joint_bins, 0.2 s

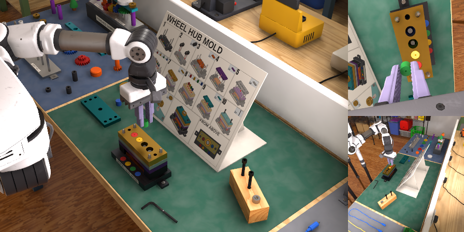R joints -79 100 79 127 75 93 40, 600 86 1026, 0 1 -100, -100 1 0, 17. Torso joints 672. Base. Camera 56 -748 1861, 47 61 -64, 79 -61 0

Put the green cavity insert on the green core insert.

128 125 133 142 133 121 115 0 128 128 128 128
